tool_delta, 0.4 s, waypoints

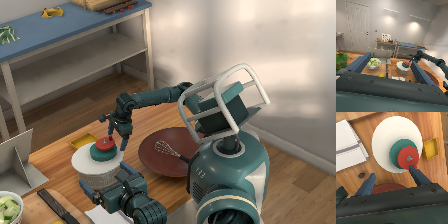R -265 1124 1524, -28 95 12, -55 -27 79, 91. L -201 777 901, -61 7 79, 79 4 61, 110. Base. Camera 1345, -3 55 84, 100 5 0

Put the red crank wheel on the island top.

R510559514492510586511 L500500500
